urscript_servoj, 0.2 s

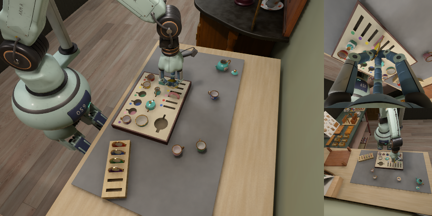R joints -18 26 102 -4 45 100, 459 154 127, 0 -1 -100, 19 -98 1, 1, tips 0 -11 146, 6 4 146, -7 4 145. Torso joints 280. Base. Camera 660 -344 682, -28 53 -80, 93 36 -8
servoj([-0.3186, 0.4607, 1.7746, -0.0648, 0.7874, 1.7370])
rq_move(253)
set_thumb([0.000, -0.011, 0.146])
set_index([0.006, 0.004, 0.146])
set_middle([-0.007, 0.004, 0.145])
set_torso([0.280])
set_base([0.000, 0.000, 0.0000])

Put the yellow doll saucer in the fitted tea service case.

servoj([-0.3495, 0.5056, 1.7497, -0.0678, 0.7663, 1.9455])
rq_move(255)
set_thumb([0.000, 0.001, 0.139])
set_index([0.000, -0.006, 0.140])
set_middle([-0.001, -0.005, 0.140])
set_base([0.000, 0.000, -0.0001])
